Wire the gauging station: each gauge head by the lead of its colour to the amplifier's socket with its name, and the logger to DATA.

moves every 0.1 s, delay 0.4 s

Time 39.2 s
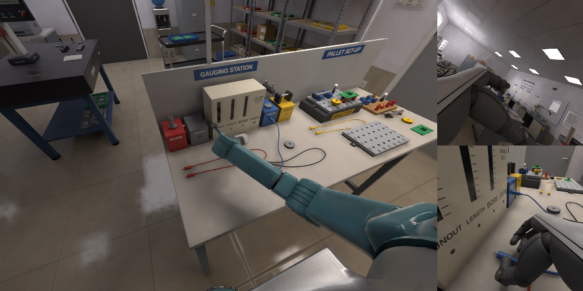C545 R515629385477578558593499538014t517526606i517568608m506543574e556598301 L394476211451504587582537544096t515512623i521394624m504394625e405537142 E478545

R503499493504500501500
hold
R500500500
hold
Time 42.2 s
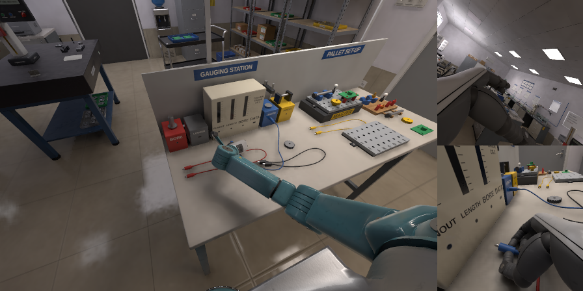C545 R514635388475568569594500534001t517535605i518557608m506544567e555600298 L394476211451504587582537544096t515512623i521394624m504394625e405537142 E478545

R504472495499500499500t502509496i502489494m500501498
R505467495497500498500t501506498i501492496
R509470498492500497500e507490512
R512480503487499496500i502492495
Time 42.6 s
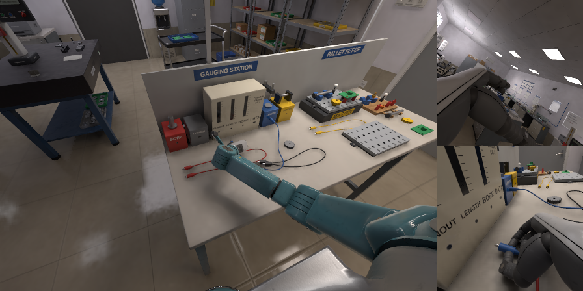C545 R514634388475569568594500534001t517535605i518557608m506544564e555600298 L394476211451504587582537544096t515512623i521394624m504394625e405537142 E478545

R508497512488499495500t501507497
R502511519491499496500
R497515518495500498500
R496510513t501509496i501490495m500500501
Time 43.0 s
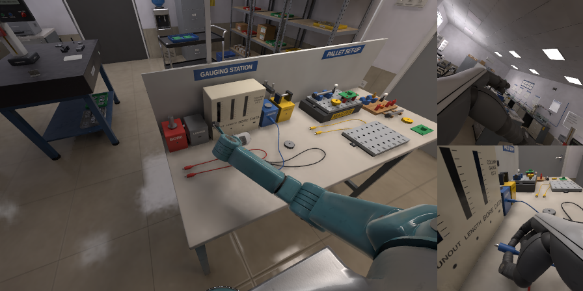C545 R516623386477571566594500534002t517534606i518557608m506545562e558598300 L394476211451504587582537544096t515512623i521394624m504394625e405537142 E478545

R497505506t502510495i502488493
R499501502t501507497i501492496
hold
Rt502507497i500492495
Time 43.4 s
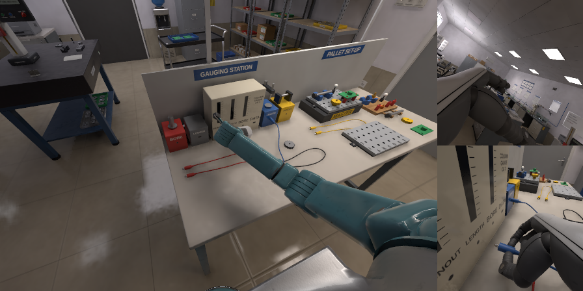C545 R518624391480582554594500535002t517534606i519557608m506545562e555594305 L394476211451504587582537544096t515512623i521394624m504394625e405537142 E478545

hold
Ri502491495
R499500502500500498500t502511494i502488492
R498500505501500496500t502512494i502487492
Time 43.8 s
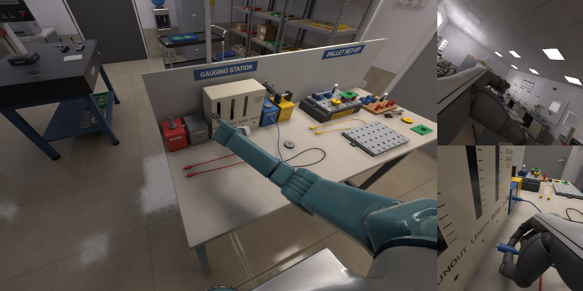C545 R517626393481582554594500534002t517534606i518557608m506545563e553593306 L394476211451504587582537544096t515512623i521394624m504394625e405537142 E478545

R496499507502500493500t502513494i502486492
R495498509503500491500
R495498509502499491500
R497499507502499493500
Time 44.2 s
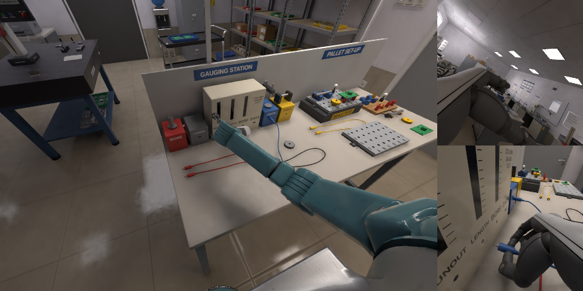C545 R518626393481582554594499534002t517534606i519557608m506545563e553593306 L394476211451504587582537544096t515512623i521394624m504394625e405537142 E478545

R498499506501500496500
R498500505
R497499505
R496499505501501500500t503514493i503485491
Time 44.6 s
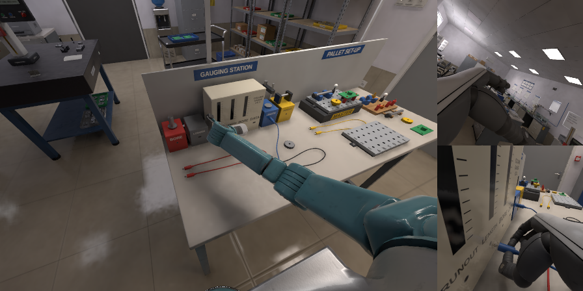C545 R516625397490582556593487535001t517535606i519557608m506545563e548591308 L394476211451504587582537544096t515512623i521394624m504394625e405537142 E478545

R495499506501502500500t503517491i503482488
R494499508500502500500t504520489i504480486
R493499509500502500500t505522487i505478484
R492498509500502500500t506524485i506476482
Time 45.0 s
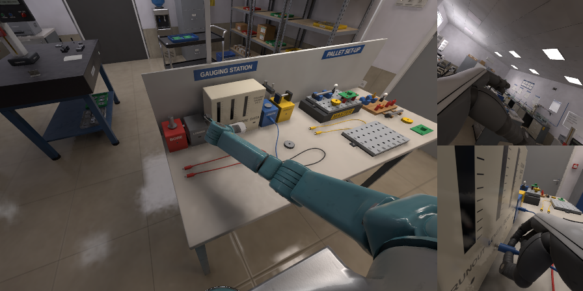C545 R515625399493582557592484534001t517535606i519557608m506545563e545589310 L394476211451504587582537544096t515512623i521394624m504394625e405537142 E478545

R492498509t507525484i506475481
Rt507524484
hold
hold
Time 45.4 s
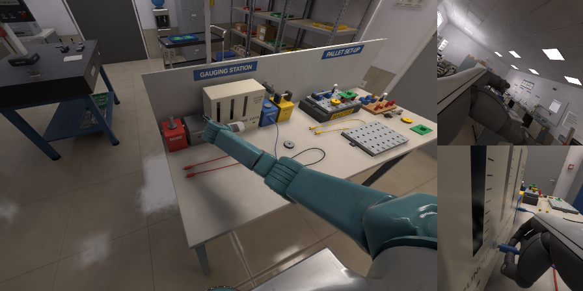C545 R515625400496582557594483531000t515536605i519557608m506545563e541587311 L394476211451504587582537544096t515512623i521394624m504394625e405537143 E478545

hold
R497499503
R499500501500500500500
R500500499
R500500498
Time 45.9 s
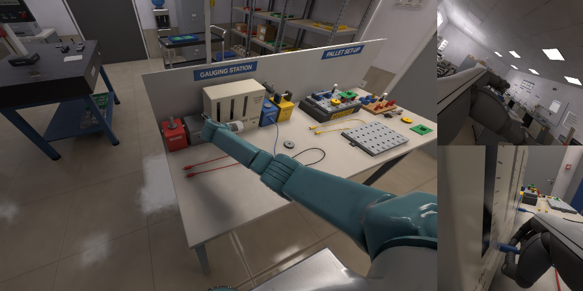C545 R514625401497582557594483529000t514536605i518557608m506545563e539586312 L394476211451504587582537544096t515512623i521394624m504394625e405537143 E478545

R500501498
hold
R500500499
hold
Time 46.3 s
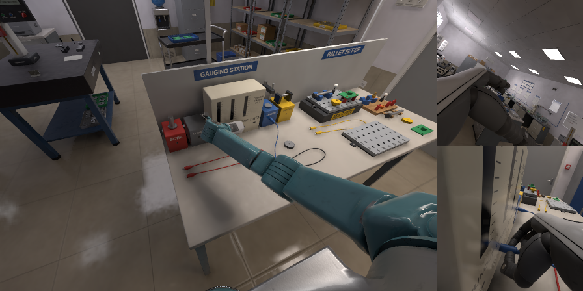C545 R514625401497582558594483529000t515536605i518557608m506545563e540586311 L394476211451504587582537544096t515512623i521394624m504394625e405537142 E478545

hold
hold
R500500500t503519488i504480487
Rt501507496i501492496
Rt500499500i500499500
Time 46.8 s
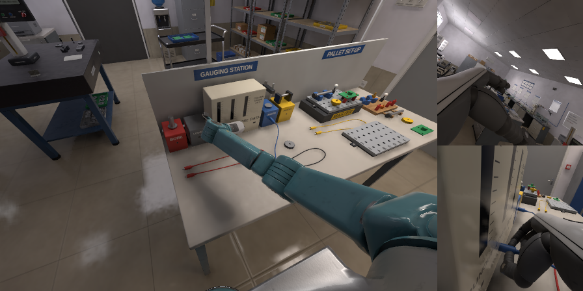C545 R515625400497582557594483529000t516536605i518557608m506545563e540586311 L394476211451504587582537544096t515512623i521394624m504394625e405537142 E478545

R500501500t500498500i500500499
Rt500498500i500501499
Rt500498500i500501499
Rt500494500i499506499m500500502
Rt501491501i499508499m500499505
Rt501495501m500498507
Rt502500500i500502500m500499507
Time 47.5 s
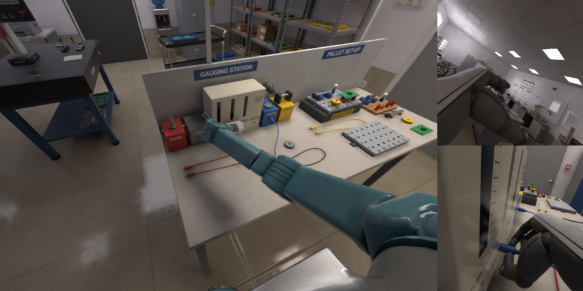C545 R514625400497582557594483529004t516533605i518560608m506545563e540586311 L394476211451504587582537544096t515512623i521394624m504394625e405537142 E478545

R500498499t501502500m500500503
R502493496m500500503
R504487492500499500500m500500504
R502481485500495501500
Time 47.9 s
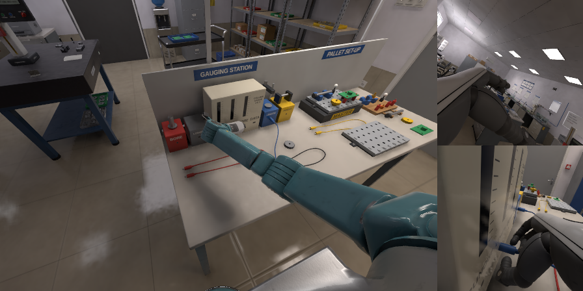C545 R514625400497582557594483529014t516526606i517567607m506543569e540586311 L394476211451504587582537544096t515512623i521394624m504394625e405537142 E478545

R499480480500491502500e530511494
R494486479500486504500
R491494481500483504500t500499500
R489497481499482505500
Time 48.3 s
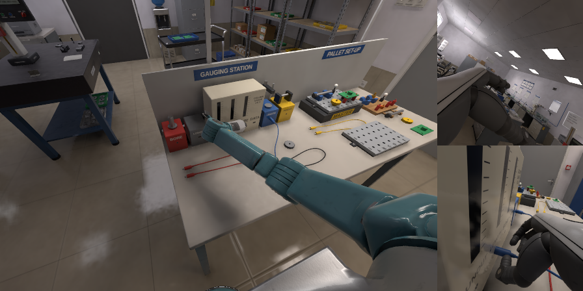C545 R515621398496582557594483531012t517528606i518567607m506543573e543588310 L394476211451504587582537544096t515512623i521394624m504394625e405537142 E478545

R488497481499481505500
R488498482500481505500
R489498482500481505500
R489498482500481505500e527500493
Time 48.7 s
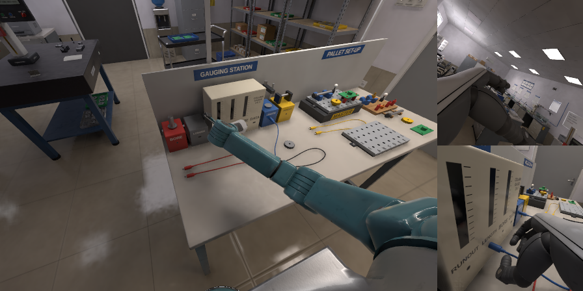C545 R512616389481581555586487549012t517528606i518567607m506543575e555593307 L394476211451504587582537544096t515512623i521394624m504394625e405537142 E478545

R489498482500481504500
R488498482500481504500
R488498482500482505500
R488500482499482505500
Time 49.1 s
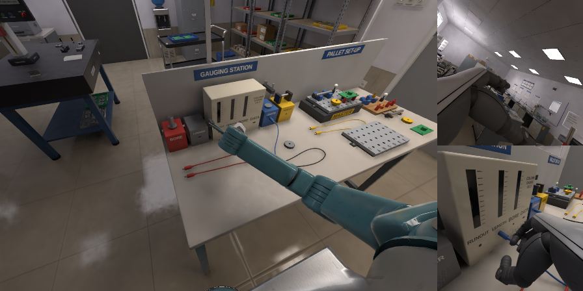C545 R506615381461580546570493571013t517527606i518567607m506543575e566596302 L394476211451504587582537544096t515512623i521394624m504394625e405537142 E478545

R488502482499481505500
R488503483500481505500
R488504483500481505500
R488507482499481504500
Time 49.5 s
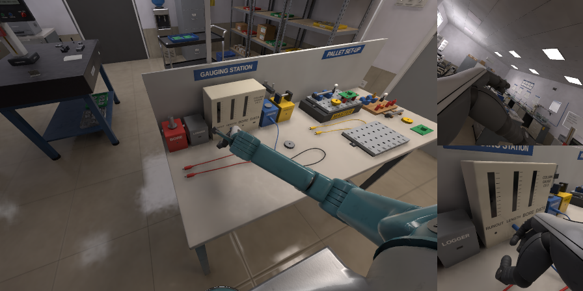C545 R501614373446577534550497587013t517527606i518567607m506543575e576595299 L394476211451504587582537544096t515512623i521394624m504394625e405537142 E478545

R488508482499481505500e517490501
R488510483500481505500e515489502
R488511484500481505500
R487511483500481505500
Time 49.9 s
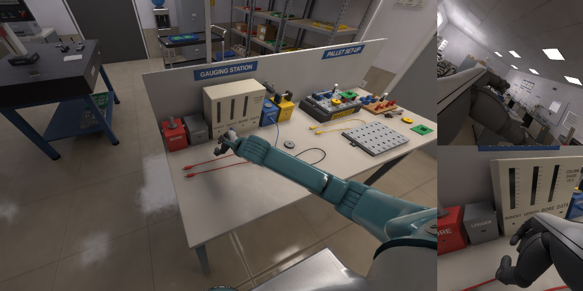C545 R495615365434573517525500597013t517527606i518567607m506543575e583593297 L394476211451504587582537544096t515512623i521394624m504394625e405537142 E478545

R488511483500482505500
R488511484499483504500
R490510486499485504500
R492507490500488503500
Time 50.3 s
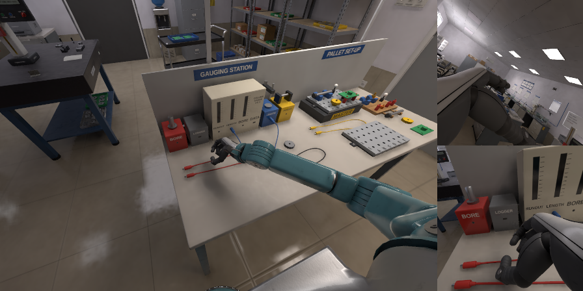C545 R490619357427568498497501600013t517527606i518567607m506543575e589589297 L394476211451504587582537544096t515512623i521394624m504394625e405537142 E478545

R495505493500492502500
hold
hold
hold
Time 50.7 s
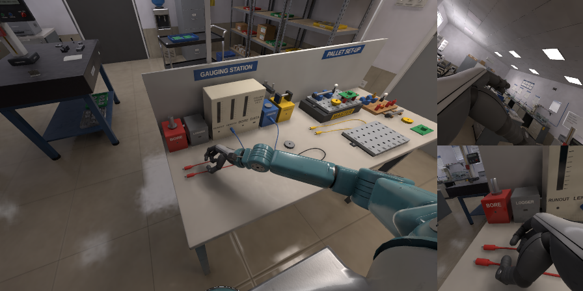C545 R485624350425564480475500597013t517527606i518567607m506543575e591585301 L394476211451504587582537544096t515512623i521394624m504394625e405537142 E478545

R494502498501499499500
R487504495501499497500
R479507491501498495500
R475509490502498494500
R475511490502498494500
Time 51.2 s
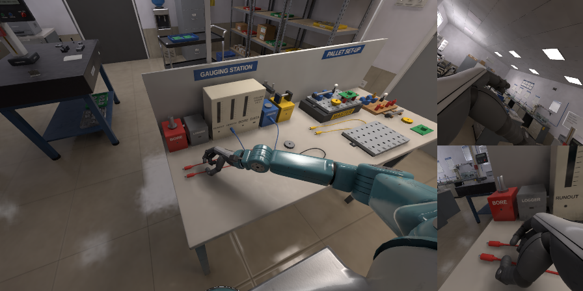C545 R484624349426563476470500595013t517527606i518567607m506543575e591583303 L394476211451504587582537544096t515512623i521394624m504394625e405537142 E478545

R478512491502499495500
R486512494501499497500
R493511497
R497507501
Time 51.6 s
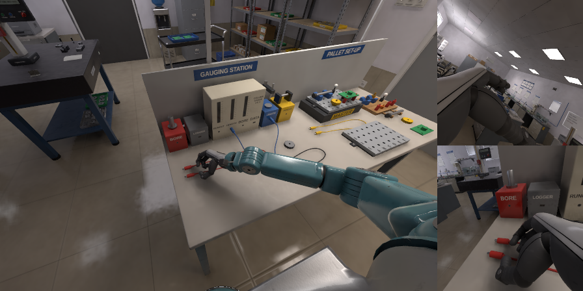C545 R477627345430567476467500594013t517527606i518567607m506543575e584587303 L394476211451504587582537544096t515512623i521394624m504394625e405537142 E478545

R497503504
R498501506
R498502506t500503500i500498500
R499505503t500505500i500495500
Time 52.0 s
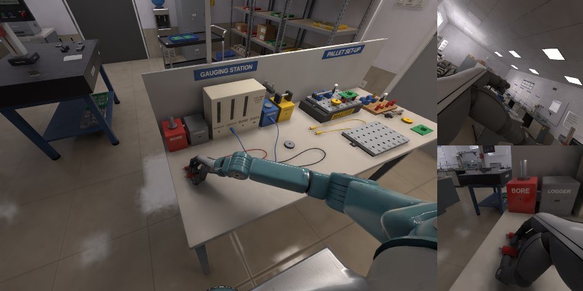C545 R471632343434571476466500594013t517527606i518567607m506543575e578591303 L394476211451504587582537544096t515512623i521394624m504394625e405537142 E478545

R499506499
R500505498i500495500
R501503499t500497500i501495500
R502501500i501495500
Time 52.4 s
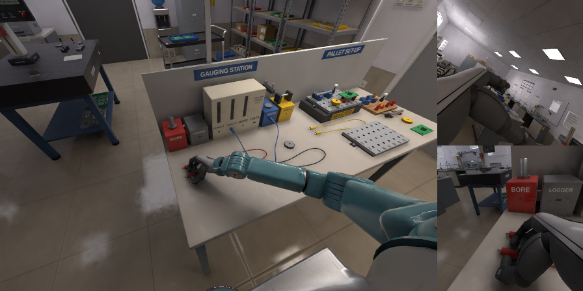C545 R470633345434571476466500594012t517528606i518566607m506543575e576591304 L394476211451504587582537544096t515512623i521394624m504394625e405537142 E478545

R502501501i501495500
Ri500495500
Ri500495500
Rt500505498i501497497m500500499
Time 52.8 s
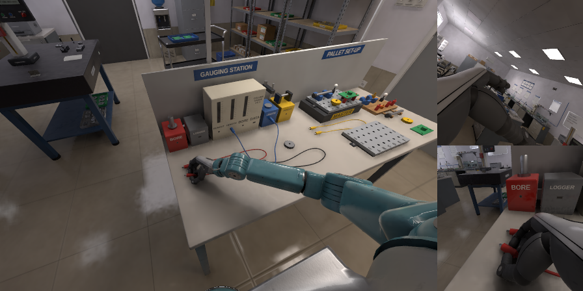C545 R469635345434571476466500594006t518531606i518561608m506543574e576591303 L394476211451504587582537544096t515512623i521394624m504394625e405537142 E478545

Rt501511496i502493495m500500497
Rt501513495i502491494
Rt500508497i501492495m500500497
R501496500t499511494i501487491m500500497
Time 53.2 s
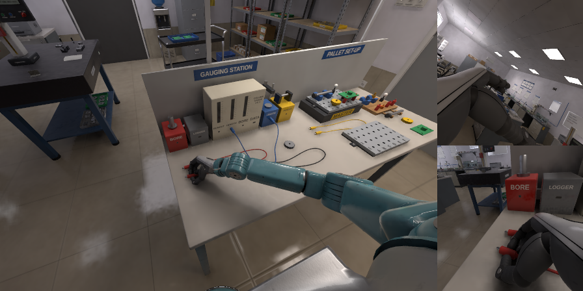C545 R470635345434571476466500594006t518528606i519555608m506543575e576591303 L394476211451504587582537544096t515512623i521394624m504394625e405537142 E478545

R502489500t500513492i502485489m500500497e505494504
R504479502500501500500t500511494i502486490m500500497e508491506
R507471504500502500500t501507496i502488492m500500497
R513468509500507500500m500500497
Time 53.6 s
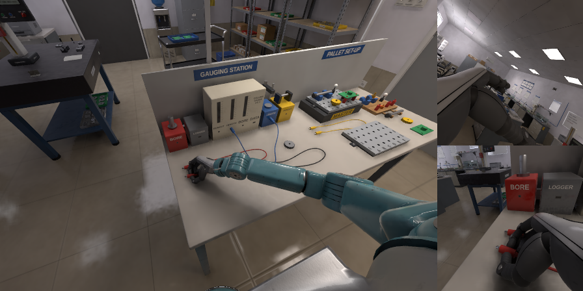C545 R470635345434571476466500594003t519532606i520556609m506544572e576591303 L394476211451504587582537544096t515512623i521394624m504394625e405537142 E478545

R520473516500513500500t500503498i502492495m500500497
R524479520500517499500t500502498m500500497
R525482522500518499500m500500497
R525484522500518499500m500500497
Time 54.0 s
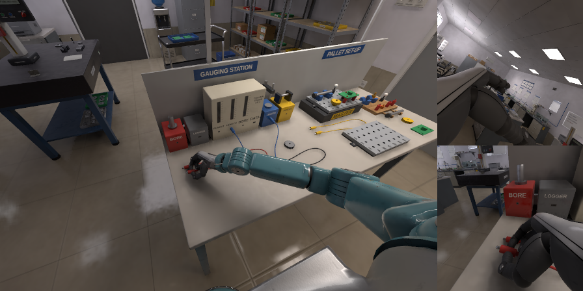C545 R471629345434571477467500594002t518534606i519556608m506544569e579588305 L394476211451504587582537544096t515512623i521394624m504394625e405537142 E478545

R526487522500519500500
R526489522500519500500e505500496
R526492522500519499500t500503498i501491494
R527494522500519499500t500502498m500501500
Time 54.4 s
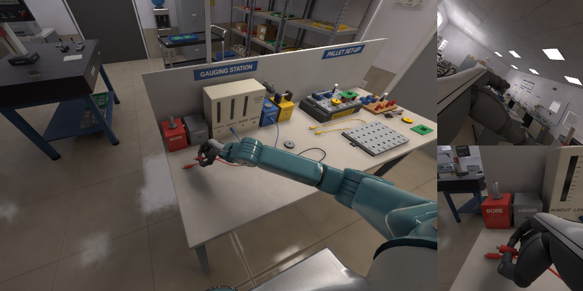C545 R481617354431572492488500599002t518533606i520557609m506545564e584588303 L394476211451504587582537544096t515512623i521394624m504394625e405537142 E478545

R527497521500519499500t500503498
R527498521500518499500t500502498
R527499521500519499500
R527501521500519499500e496502500
